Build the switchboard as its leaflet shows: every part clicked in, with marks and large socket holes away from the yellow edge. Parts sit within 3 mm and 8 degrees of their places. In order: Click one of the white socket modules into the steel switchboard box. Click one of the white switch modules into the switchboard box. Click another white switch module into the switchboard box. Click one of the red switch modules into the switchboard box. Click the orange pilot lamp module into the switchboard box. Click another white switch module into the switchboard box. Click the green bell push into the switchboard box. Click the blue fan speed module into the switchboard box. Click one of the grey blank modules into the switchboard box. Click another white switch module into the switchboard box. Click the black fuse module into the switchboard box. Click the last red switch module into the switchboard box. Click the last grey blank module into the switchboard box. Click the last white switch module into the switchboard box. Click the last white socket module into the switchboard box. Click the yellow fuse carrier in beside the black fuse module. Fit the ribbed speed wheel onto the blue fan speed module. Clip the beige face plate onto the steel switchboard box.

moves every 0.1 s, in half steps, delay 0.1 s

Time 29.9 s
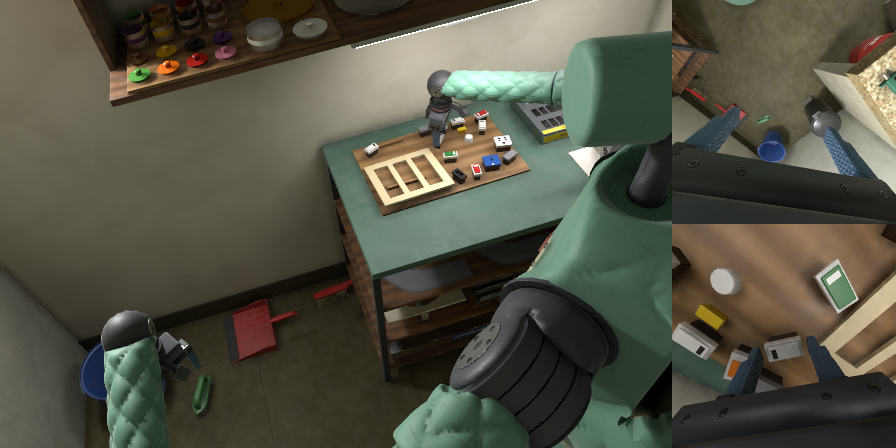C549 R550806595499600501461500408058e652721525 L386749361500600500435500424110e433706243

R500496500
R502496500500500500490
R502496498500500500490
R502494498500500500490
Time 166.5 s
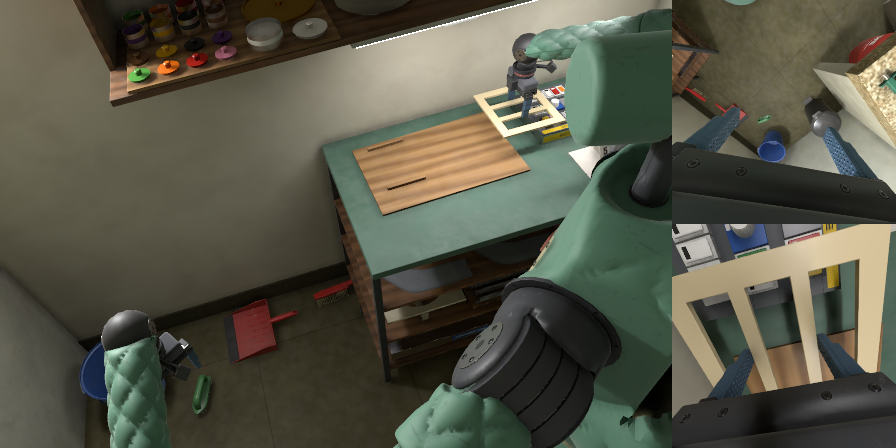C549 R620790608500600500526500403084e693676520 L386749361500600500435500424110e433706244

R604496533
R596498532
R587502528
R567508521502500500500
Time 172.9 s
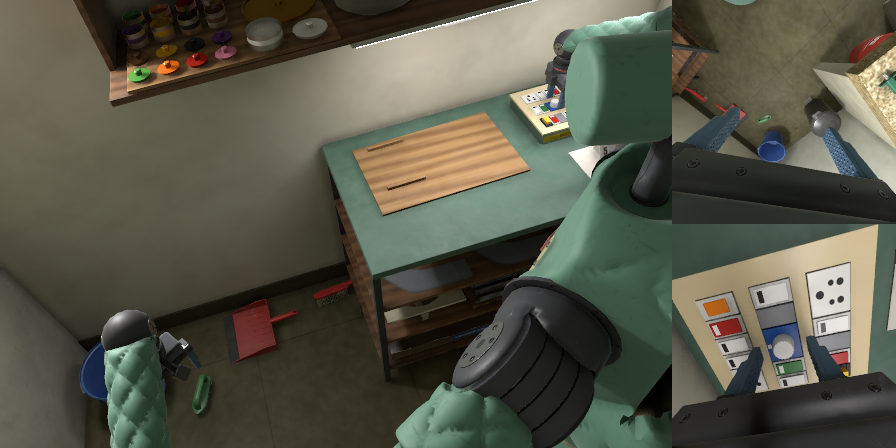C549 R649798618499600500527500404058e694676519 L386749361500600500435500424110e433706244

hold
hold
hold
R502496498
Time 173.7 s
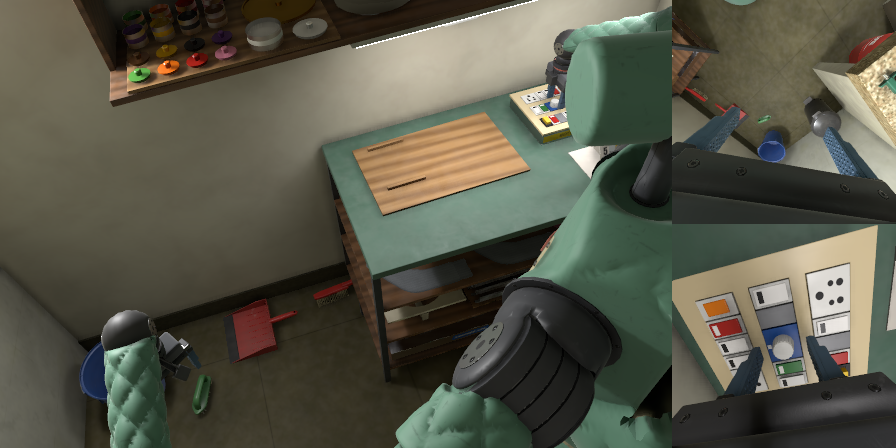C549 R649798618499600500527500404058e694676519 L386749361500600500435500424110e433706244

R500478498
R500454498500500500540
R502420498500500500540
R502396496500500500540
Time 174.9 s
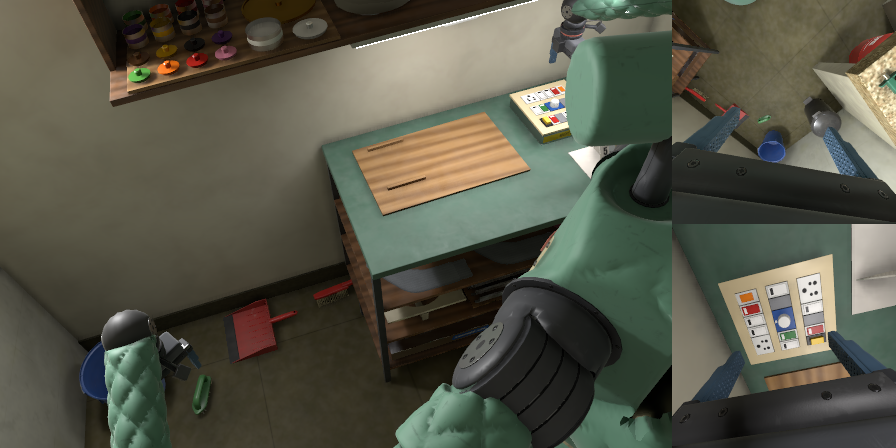C549 R649769619499600500527500404110e700659515 L386749361500600500435500424110e433706244

hold
hold
hold
hold
hold
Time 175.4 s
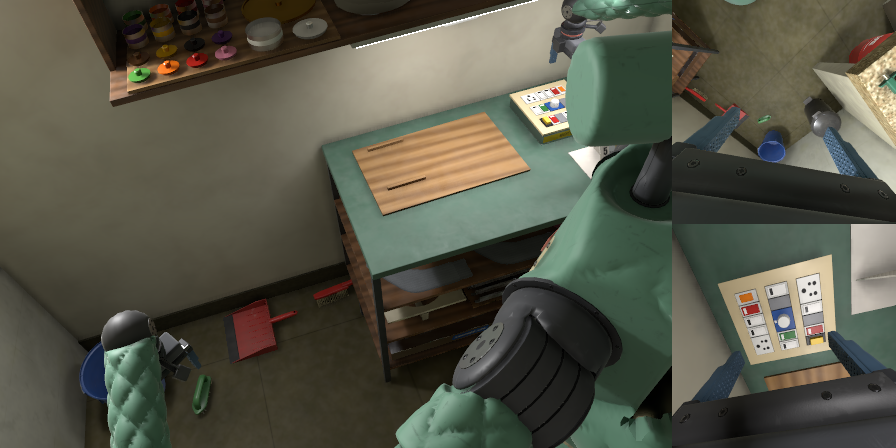C549 R649768618499600500527500404110e700659515 L386749361500600500435500424110e433706244

R502496496
hold
hold
hold
hold
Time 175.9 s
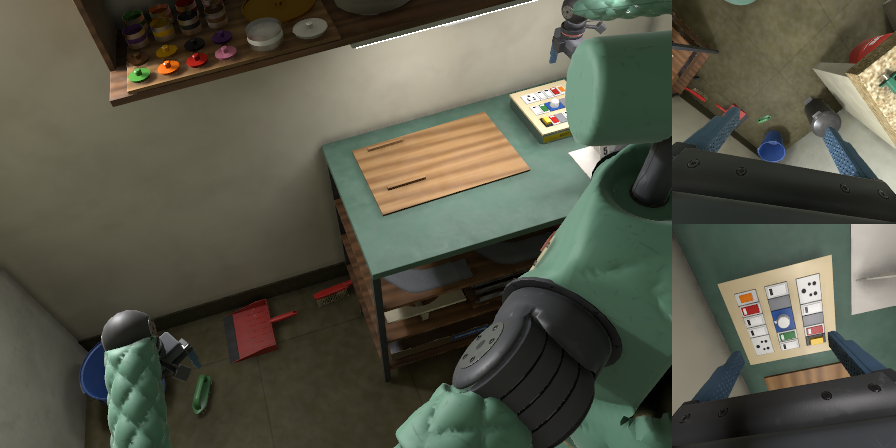C549 R649768618499600500527500404110e700658515 L386749361500600500435500424110e433706244

hold
hold
hold
hold
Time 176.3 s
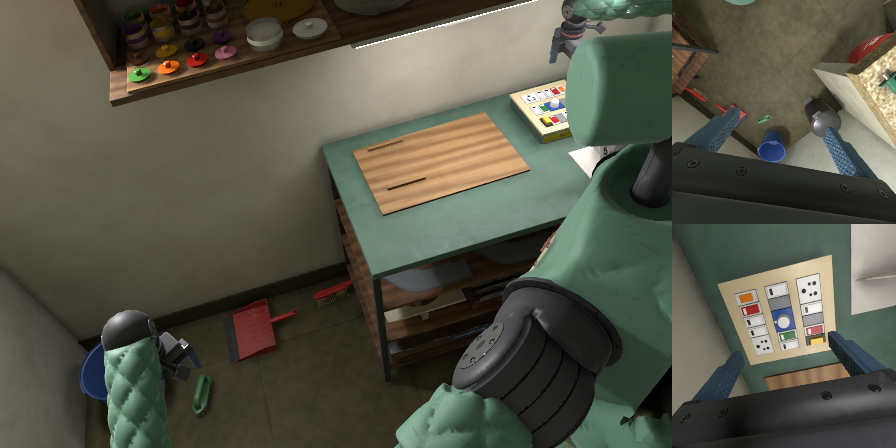C549 R649769618499600500527500404110e700658515 L386749361500600500435500424110e433706244

hold
hold
hold
hold
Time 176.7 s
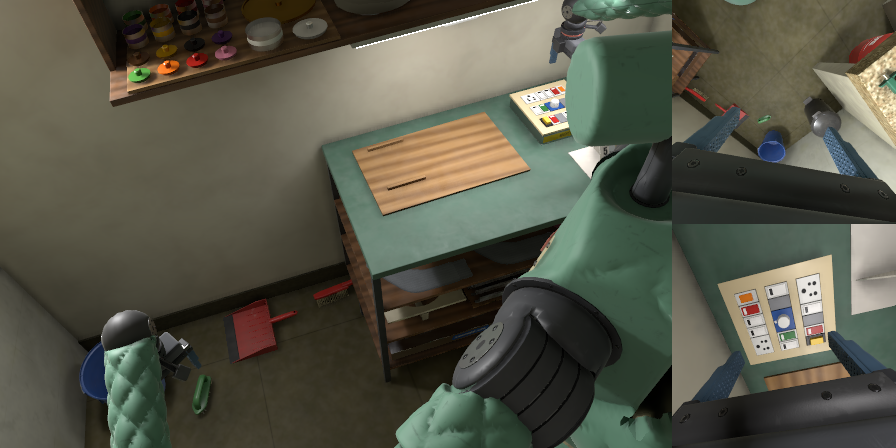C549 R649769618499600500527500404110e700658515 L386749361500600500435500424110e433706244

done
